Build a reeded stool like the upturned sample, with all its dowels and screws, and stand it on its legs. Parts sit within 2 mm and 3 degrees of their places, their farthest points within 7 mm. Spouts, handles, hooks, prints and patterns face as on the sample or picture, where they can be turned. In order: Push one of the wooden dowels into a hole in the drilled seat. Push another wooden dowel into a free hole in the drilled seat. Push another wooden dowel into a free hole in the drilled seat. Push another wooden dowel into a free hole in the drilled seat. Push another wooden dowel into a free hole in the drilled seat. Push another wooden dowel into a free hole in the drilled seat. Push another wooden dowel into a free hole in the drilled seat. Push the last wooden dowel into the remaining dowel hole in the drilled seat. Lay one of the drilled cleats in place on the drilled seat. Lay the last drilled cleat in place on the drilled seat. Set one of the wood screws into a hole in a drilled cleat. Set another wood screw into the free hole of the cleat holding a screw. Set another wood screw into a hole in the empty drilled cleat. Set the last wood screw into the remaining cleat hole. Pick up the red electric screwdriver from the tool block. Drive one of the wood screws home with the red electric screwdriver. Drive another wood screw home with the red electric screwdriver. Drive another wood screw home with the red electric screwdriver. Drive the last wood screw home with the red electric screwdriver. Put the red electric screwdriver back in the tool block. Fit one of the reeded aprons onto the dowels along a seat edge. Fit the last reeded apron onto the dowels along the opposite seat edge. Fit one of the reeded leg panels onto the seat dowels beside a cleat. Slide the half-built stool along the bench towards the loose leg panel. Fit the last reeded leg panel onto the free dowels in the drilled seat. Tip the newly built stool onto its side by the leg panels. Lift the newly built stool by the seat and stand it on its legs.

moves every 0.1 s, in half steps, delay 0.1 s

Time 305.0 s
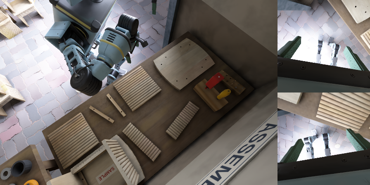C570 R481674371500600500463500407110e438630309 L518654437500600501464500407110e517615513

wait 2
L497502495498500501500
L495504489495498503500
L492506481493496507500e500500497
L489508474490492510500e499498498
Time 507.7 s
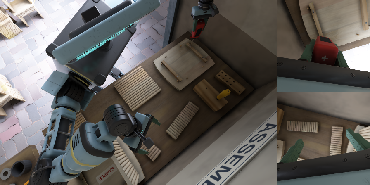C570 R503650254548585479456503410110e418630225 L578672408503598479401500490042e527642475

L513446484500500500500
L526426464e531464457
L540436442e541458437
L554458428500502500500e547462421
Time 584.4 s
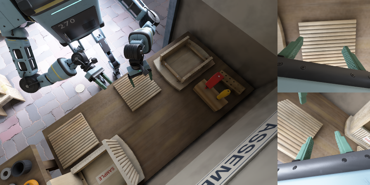C570 R443688329570539440474435428056e335677332 L492692333517594470409504459100e504665419

R491510536465486503500 L486518490495474503500
R489510537463486504500 L489514491497480502500
R487510541465488505500 L493510493496484501500
R483508546465488505500
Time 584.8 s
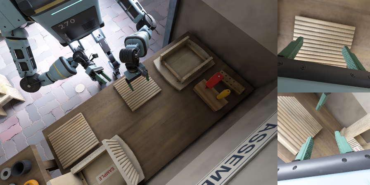C570 R441691337575525439483418446056e333679334 L489695331521593470418500443100e500668417

R483508549465486505500 L498502501500498500500
R480508551465486505500e487504506
R476508553467486506500e490504507
R473506556467488506500e487506509
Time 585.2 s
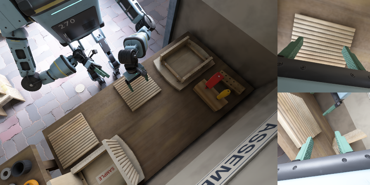C570 R437692348580512442491406468056e331680336 L488695331522593470419500441100e500668417

R471508557467488506500e488510514
R475506554470488506500e489508512
R477506551475490506500e491508511
R482504540478492503500e494506509
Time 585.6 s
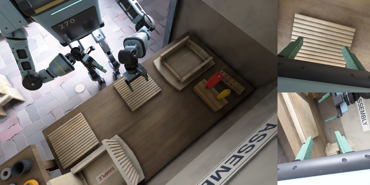C570 R432694360585503447498400490056e328682339 L488695331522593470419500441100e500668417

R486504529485494503500e495506506
R492502516491498501500e497502502
hold
R500500500500500500500
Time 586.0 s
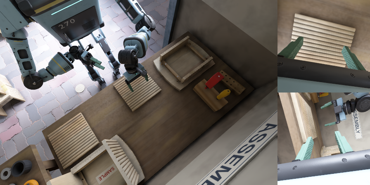C570 R429694366587500450500400500056e328683340 L488695331522593470419500441100e500668417

hold
L502502496
L511510485
L521518468
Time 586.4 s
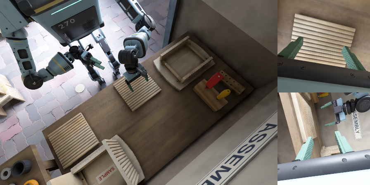C570 R429694366587500450500400500056e328683340 L489696330522593470419500441100e499668416

L535528449
L543536436
L544544435
L541548440
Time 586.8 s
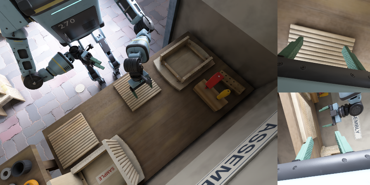C570 R429694366587500450500400500056e328683340 L496703318522593470419500441100e495665409

L529550455
L518552473e483494480
L508554490
L502548499
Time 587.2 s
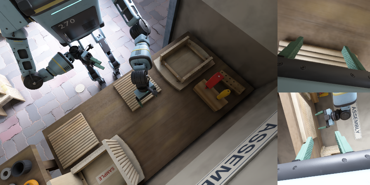C570 R429694366587500450500400500056e328683340 L502714310522593470419500441100e491663404

L492534510
L483516521
L473504538
L461504556
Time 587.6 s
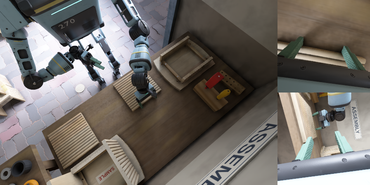C570 R429694366587500450500400500056e328683340 L500719313522592469419500441100e492668408

L456506565501502502500
L456504565
L463504555503502500500e514520541
L473504541
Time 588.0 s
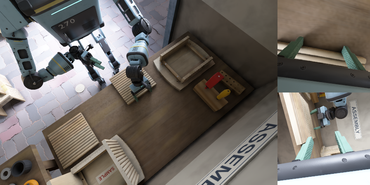C570 R429694366587500450500400500056e328683340 L492719325522592468419499442100e495674419

L484504523
hold
hold
hold
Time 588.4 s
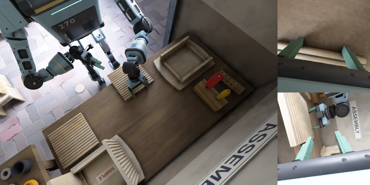C570 R429694366587500450500400500056e328683340 L489720329522592469418500442100e496675421

L500488500
L502472499
L504454495
L504452495
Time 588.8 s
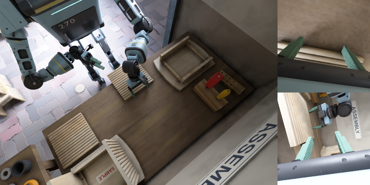C570 R429694366587500450500400500056e328683340 L489714329522593469418500442100e497674420

L504458495
L502470496
L500484500
L500494500
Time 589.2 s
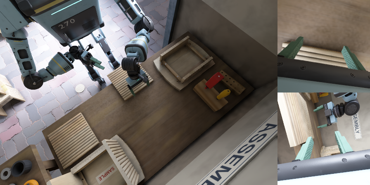C570 R429694366587500450500400500056e328683340 L490707328522593469418500442100e498671418

hold
hold
R508518504
R515540511
R523562518500498500500
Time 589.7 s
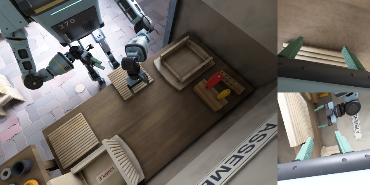C570 R430697366587500450500400500056e329684342 L490707328522593469418500442100e498671418

R528578522e532526529
R533584523500498500500e540526533
R535576519e540524533
R538552505e537514521
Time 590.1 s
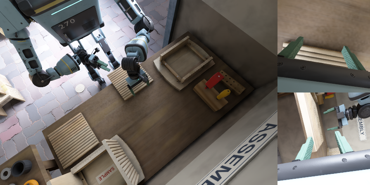C570 R437713371587499451500400500056e337690348 L490707328522593469418500442100e498671418

R542524490
R542506480
R539502480
R539500480
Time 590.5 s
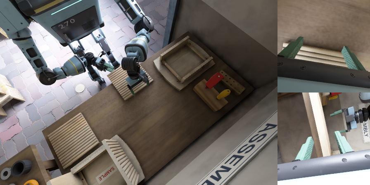C570 R445719368587500451500400500056e344691349 L490707328522593469418500442100e498671418

R538500481
R535500480
R530500484
R516500491
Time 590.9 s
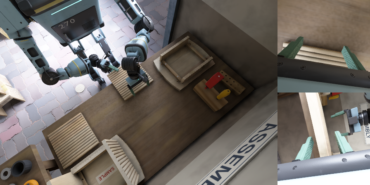C570 R453719364587500451500400500056e348690349 L490707328522593469418500442100e498671418

R505500497
hold
R500500500500500500460
R500500500500500500460
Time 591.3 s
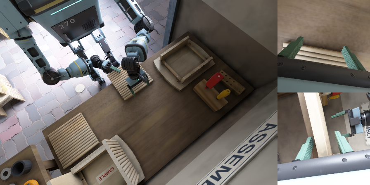C570 R455719363587500451500400500050e349690349 L490707328522593469418500442100e498671418

R500500500500500500460
R498500501500500500464
hold
hold
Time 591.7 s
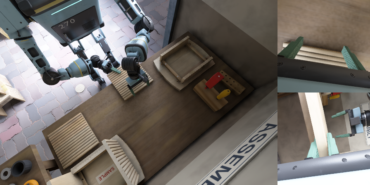C570 R454719363587501451501400500018e349690349 L490707328522593469418500442100e498671418

hold
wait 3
R500496500e505496494
hold
hold
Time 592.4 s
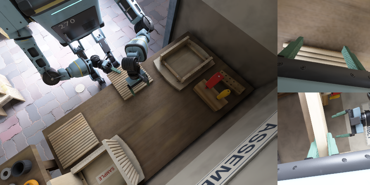C570 R454719363587501451501400500018e349690348 L490707328522593469418500442100e498671418

hold
L500498500498508497460
L499494498497516492460
L498490497494522487460
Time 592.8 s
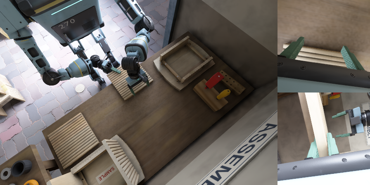C570 R454719363587501451501400500018e349690348 L490707328522592467415502447081e498671419

L498488494491528484460
L499488496493530483471
L499486496493532483500
L498486497491532484500e524488520
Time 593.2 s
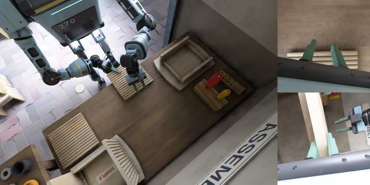C570 R454719363587501451501400500018e349690348 L489704327524587456406510467038e502670422

L498488497491532484500
L498486497491532484500
L496486498491532484500
L497486500491532484500
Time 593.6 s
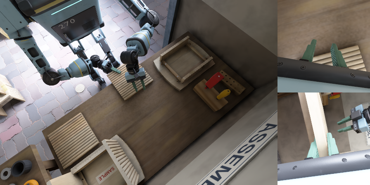C570 R454719363587501451501400500018e349690348 L489701326522580445403520489038e507668427

L496486498491532484500
L496484498491532484500
L496484501491532484500
L496484501491532484500
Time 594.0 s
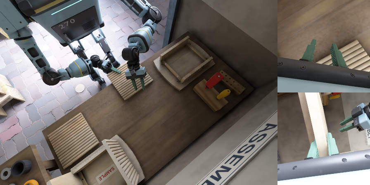C570 R454719363587501451501400500018e349690348 L488698326517574435406531511038e511666432

L497484500491532484500
L494484499491532484500
L493482500491532484500
L496482501492532486500
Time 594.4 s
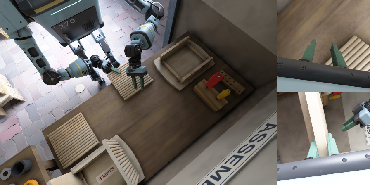C570 R454719363587501451501400500018e349690348 L487695326508568427415543531038e515662436

L496482501491532487500e523472518
L496482501490532485500
L494480502491532484500
L494480502492532486500
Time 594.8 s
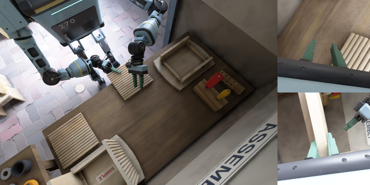C570 R454719363587501451501400500018e349690348 L486691326497563422430555546038e519657440

L494480502492532486500
L494478502491532484500
L492476503490534485500
L492478503491534487500
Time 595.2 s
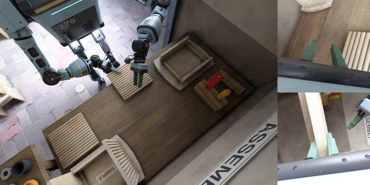C570 R454719363587501451501400500018e349690348 L485686326484558420450565557038e523650442

L494476502492532486500
L493474500492532486500
L492474503492532486500
L492474503492532486500
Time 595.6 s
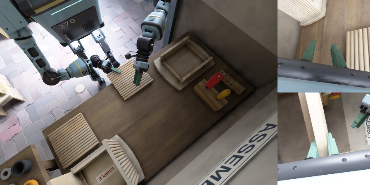C570 R454719363587501451501400500018e349690348 L483681327471556423472572563038e526642442

R500494500 L494472502490534485500
R500476500 L494470502490534485500
R499454498 L492470503492534486500
R494432495500500493500 L492468503492534486500
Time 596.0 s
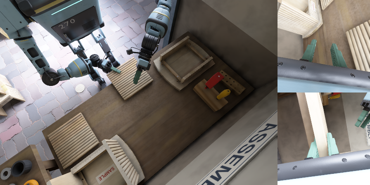C570 R454714363587503451502400499018e348689347 L482675327457555428495578562038e527637441

R484420487502500489500e480482472 L491466501491534487500
R470416475506502481500e469478466 L491464501491532487500
R458418461510502476500e456476465 L491462501491532487500
R449430455513504474500e445476470 L491462501491534487500
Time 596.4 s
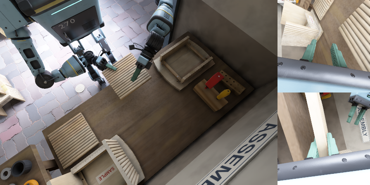C570 R448698358587497451493401492018e341684340 L480667328445555436518582555038e526637439

R444438451514504471500e442474473 L493460500491534487500
R441452451514504471500e441474478 L493458500491534487500
R444462451513504474500e441476483 L491458501492532489500
R445468453513504474500e445476487 L492458499490530490500
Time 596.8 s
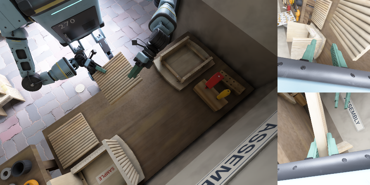C570 R436687348584488447474405481018e328678335 L479658328436556448538583542038e525635433

R446474455513504474500e447476491 L494462499491526491500
R446476455513504474500e450476491 L494470499495520493500
R450476457513504476500e454476493 L493478497497514495500
R460480464508502480500e465480495 L488498494498508497500
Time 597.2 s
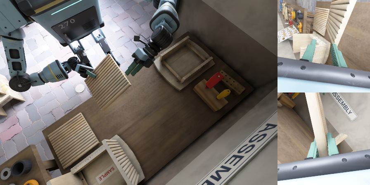C570 R424683338580480443458414471018e316673333 L477651327431557456548582531038e523632428

R473484475504502485500e476486497 L481512487
R486492488501502492500e490494500 L472526481
R496494498498500494500 L466526480
L470524482
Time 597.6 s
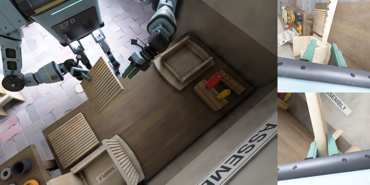C570 R420681335578477442452418469018e313671333 L472655324430557457549582530038e521634423

R500496500497500495500 L479518488
L491508494
L497502500
hold
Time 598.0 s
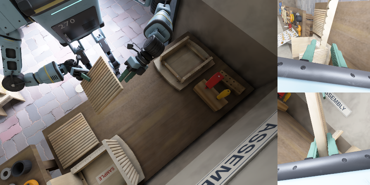C570 R420681335578477442452418469018e313671333 L469658322430557457549582530038e520635422

R501496502495500496500
L500500500
hold
L498500504
L487500516e509494513
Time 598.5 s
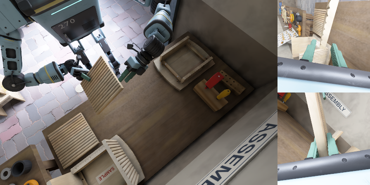C570 R420681335578476442452418470018e313671333 L469658322430557457549582530038e520636422

L475500534502500499500e514492524
L462500554503500500500e516496537
L450502564503500500500e517496542
L446514555504500499500
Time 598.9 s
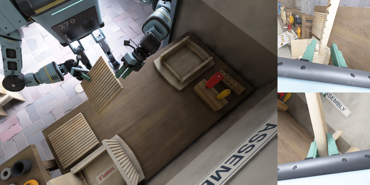C570 R420681335578476442452418470018e313671333 L463658331431558457549582531038e524634429

L445520536
L452522512
L463526492
L467528481
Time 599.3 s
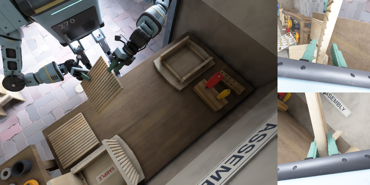C570 R420681335578476442452418470018e313671333 L452662337431559458549581533038e523636429

L469526480
L470526482e487506475
L471524484
L474520484500500500500
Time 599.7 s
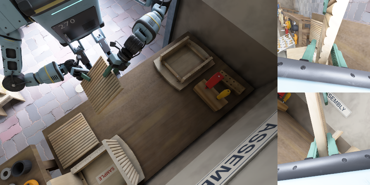C570 R420681335578476442452418470018e313671333 L445668333431559458549581533038e520638423

L476518487
L487510492
L496504498
R500496500
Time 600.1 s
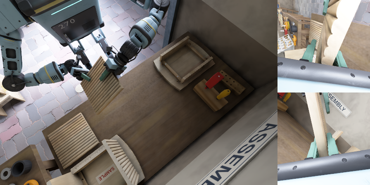C570 R420681335578476442452418470018e313671333 L441671330431559458549581533038e518640420

L501500502500500500462
hold
L500500500
hold
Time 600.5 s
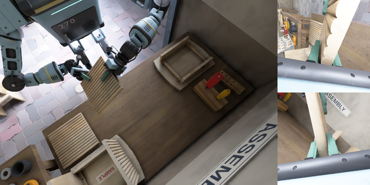C570 R420681335578476442452418469018e313671333 L441671330431559458549581532018e518640420

hold
hold
R500498500500500500526
hold
hold
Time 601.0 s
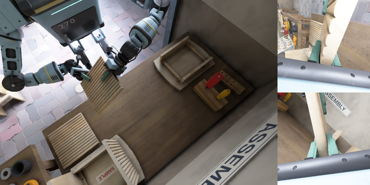C570 R420680335578477442452418468026e313671333 L441672330431559459549580534018e518640420

R500502503
hold
hold
R490504507
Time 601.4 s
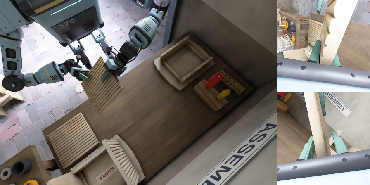C570 R420680335578476442452418469044e313671333 L441672330431560459550580533018e518640420

R474508518
R456514531
R444518542e468500517
R446516541 L512494504500500500500
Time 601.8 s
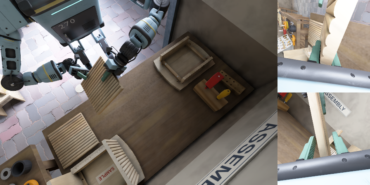C570 R413683340578476442452418469044e307671336 L441672330431560459550580533018e518640420

R457512530 L535490505505498494500
R474508518 L563484507508498487500
L586480511512498482500e519456516
L600474513514498478500e519448516
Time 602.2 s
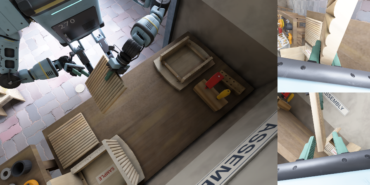C570 R406685346578476442452418469044e303671338 L451670331437568462556574538018e521633422

L607472513516496474500e515450514
L607474513516496474500e510456515
R498500501 L610476513514498475500e507458510
L610474513514498475500e505460507
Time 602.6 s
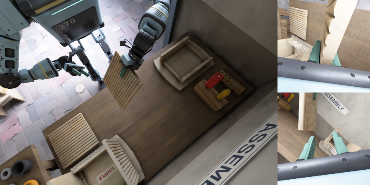C570 R406685346578476442452418469044e304671338 L474665334453583471568555548018e523623424

L608476515517496476500e500462497
L608476515516496474500e498462494
L608474515516498474500e497464495
L611474515518498473500e492466489
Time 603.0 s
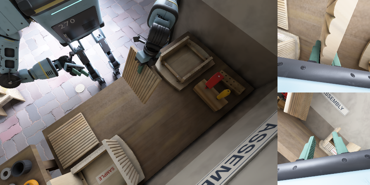C570 R406685346578476442452418469044e303671338 L498660337471594482576534555018e523615423

L610474513518496473500e489468484
L604474512516496474500e487468485
L594478512514498478500e487474478
L580480512512498482500e487480482
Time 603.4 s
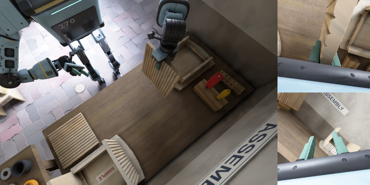C570 R406685346578476442452418469044e304671338 L521655340490599494580511559018e520609419

L560484509508498484500e490486485
L538486505506500488500e491488487
L514494502
hold
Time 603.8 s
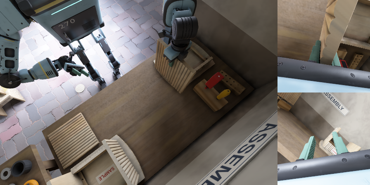C570 R406685346578476442452418469044e303671338 L532653341500600500580500560018e518606416

hold
L501496502
hold
hold
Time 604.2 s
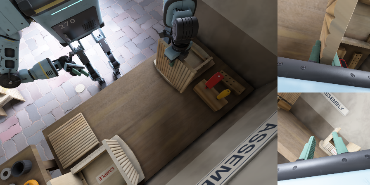C570 R406685346578476442452418469044e303671338 L532653341500600500580500560018e518606417

R500502500
hold
hold
hold
L504496524
